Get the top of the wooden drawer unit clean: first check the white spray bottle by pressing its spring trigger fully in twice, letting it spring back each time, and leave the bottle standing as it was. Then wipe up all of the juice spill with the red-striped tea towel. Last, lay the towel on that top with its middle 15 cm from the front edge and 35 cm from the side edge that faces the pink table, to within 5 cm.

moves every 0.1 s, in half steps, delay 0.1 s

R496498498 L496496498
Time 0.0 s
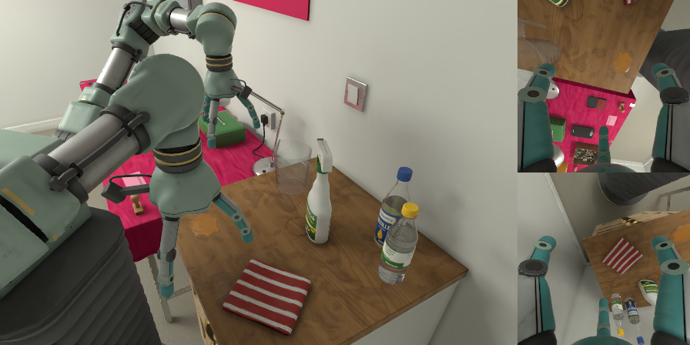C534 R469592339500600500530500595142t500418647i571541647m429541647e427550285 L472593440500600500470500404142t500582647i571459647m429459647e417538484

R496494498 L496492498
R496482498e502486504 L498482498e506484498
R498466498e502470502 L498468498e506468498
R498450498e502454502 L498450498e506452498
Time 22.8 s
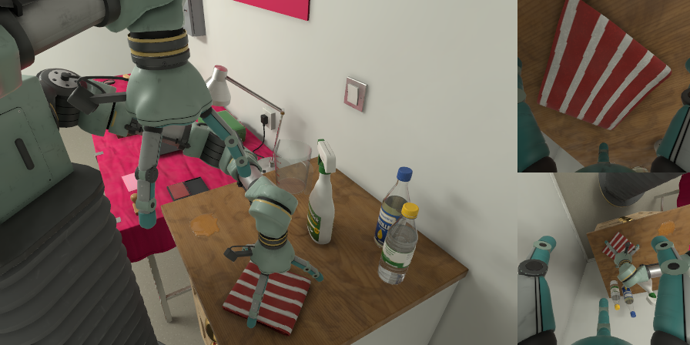C534 R469560339500600500530500595142t500418647i571541647m429541647e427518285 L500662372499600500442499581142t500609627i596445628m405445629e467604434

L496504498
hold
hold
Lt500492507i492505506m508505506
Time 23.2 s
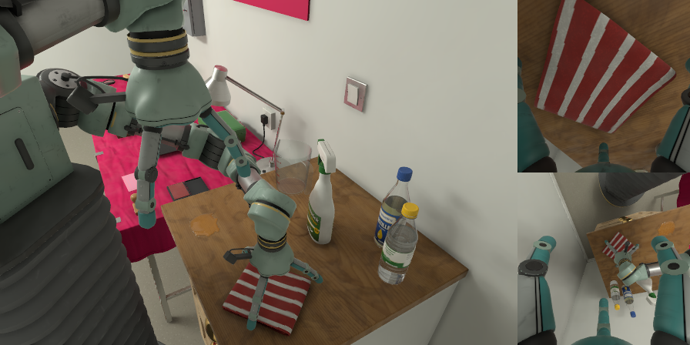C534 R469560339500600500530500595142t500418647i571541647m429541647e427518285 L500663372500600500442500581142t500609627i596445628m405445629e467605434

Lt500488510i488507509m511507509
Lt500489509i489506508m511507508
Li496502502m503502502
Lt500499500i496502503m503501502
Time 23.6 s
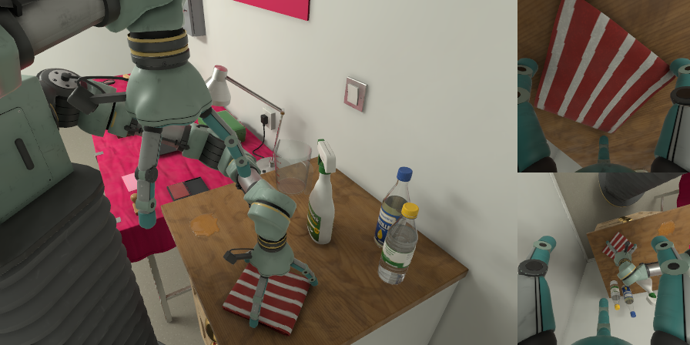C534 R469560339500600500530500595142t500418647i571541647m429541647e427518285 L500663372500600500442500581142t500598636i585451637m416452637e467605434

Lt500498501i497502502m504502502
Lt500497501i496502502m505503503
hold
Li498501501
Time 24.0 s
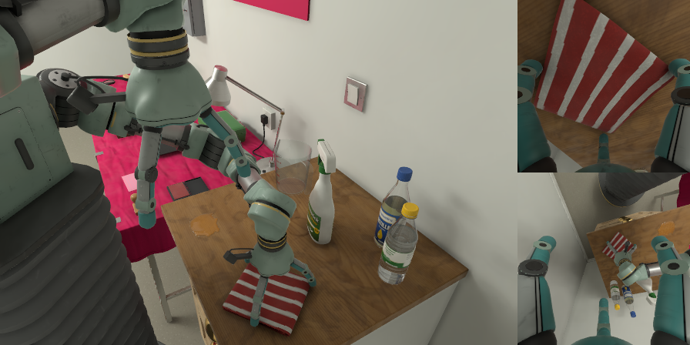C534 R469560339500600500530500595142t500418647i571541647m429541647e427518285 L500663372500600500442500581142t500597636i582453638m418453638e467605434

hold
hold
hold
L491498509500504500500
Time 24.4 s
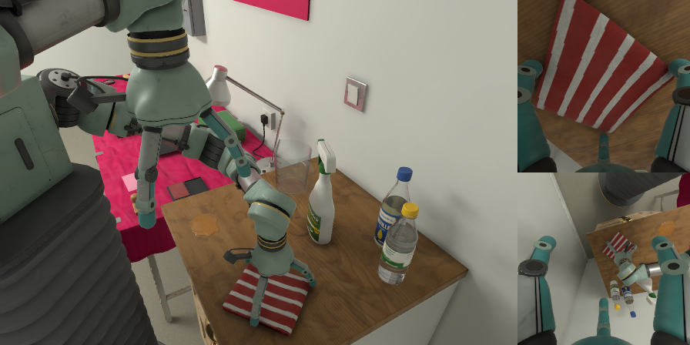C534 R469560339500600500530500595142t500418647i571541647m429541647e427518285 L500663372500600500442500581142t500597636i582453638m418453638e467605434

L480498522500510500500
L463498543500516500500
L451498560500522500500
L444498571500526500500i498502502
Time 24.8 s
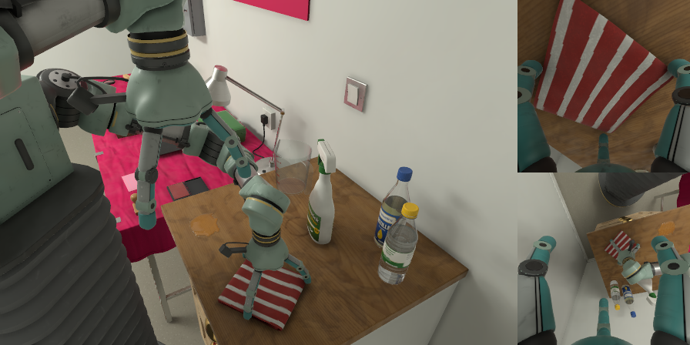C534 R469560339500600500530500595142t500418647i571541647m429541647e427518285 L496663377500600500447500585142t500597637i582452638m418452638e466605439

L442500573500528502500
L442500571500528502500
L442500571500526502500
L442500569500526502500
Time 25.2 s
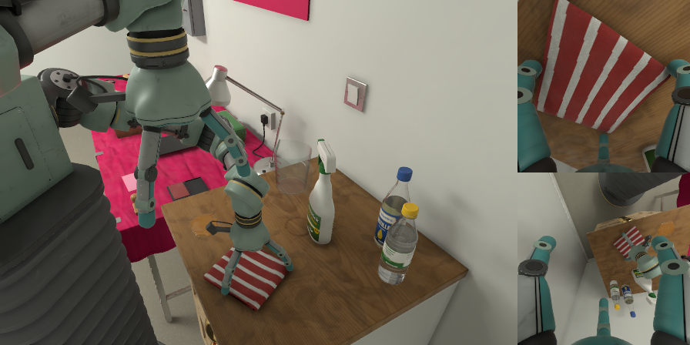C534 R469560339500600500530500595142t500418647i571541647m429541647e427518285 L486663390500600500463501593142t500596637i582452638m418452638e461604454

L444500569500526502500
L447500565500522502500i498502501
L451500560502516502500
L458500552502510500500
